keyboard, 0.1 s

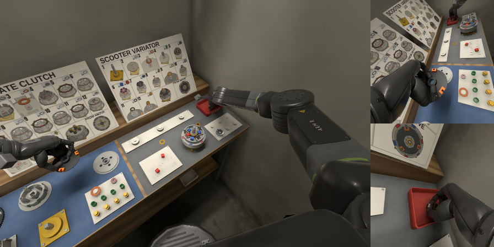R 142 641 665, 0 99 14, -1 -14 99, 4, tips 15 33 124, 16 61 126, 7 45 63, -10 43 56, -22 41 51. L -400 508 260, 21 97 -8, -34 0 -94, 11, tips 17 -29 107, 17 -65 108, 6 -46 62, -10 -43 56, -22 -42 51. Base. Head -15 50. Camera 665, 0 77 64, 100 0 0

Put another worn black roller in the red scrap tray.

R> z4 thumb 0 -1 0 index 0 1 0 L> x11
